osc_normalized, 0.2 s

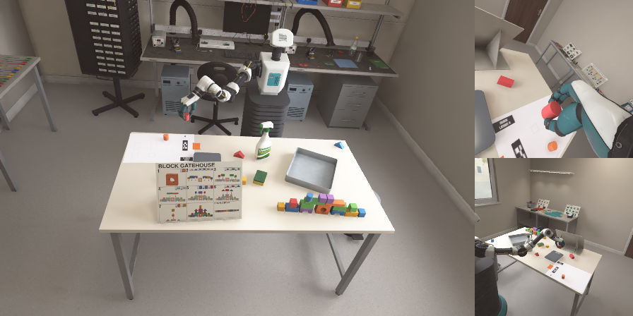R 634 -617 268, 14 -19 -97, 57 -79 24, 28, tips 15 23 124, 24 67 125, 7 66 125, -10 43 56, -22 42 51. Base. Camera 2188 -543 1256, -76 13 -63, 8 99 10

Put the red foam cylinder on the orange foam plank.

[0.111, 0.010, 0.198, 0.008, -0.006, 0.054, 0.72, 0.000, 0.000, 0.000, 0.000, 0.000, 0.000, 0.000, 0.000, 0.000, 0.000, 0.000, 0.000, 0.000, 0.000, 0.000, 0.000, 0.000, 0.000]
